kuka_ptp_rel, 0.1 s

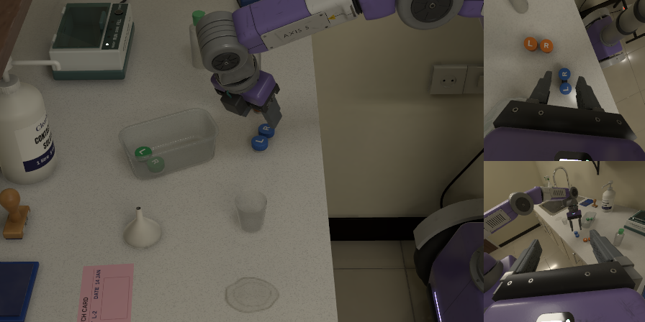R joints 22 -1 -5 133 66 65 48, 372 -154 335, 45 85 -28, 87 -48 -7, 94. L joints 2 76 -17 34 17 86 47, 585 147 64, -25 -38 -89, -83 56 0, 48. Torso joints 332. Camera 583 1220 919, 2 -74 -67, -100 -1 -2

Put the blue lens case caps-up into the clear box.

R: PTP_REL {A1 -0.03, A2 0.11, A3 0.03, A4 -0.08, A5 0.03, A6 -0.05, A7 0.03}
L: PTP_REL {A1 0.08, A2 0.25, A3 0.01, A4 -0.39, A5 0.01, A6 0.15, A7 0.04}
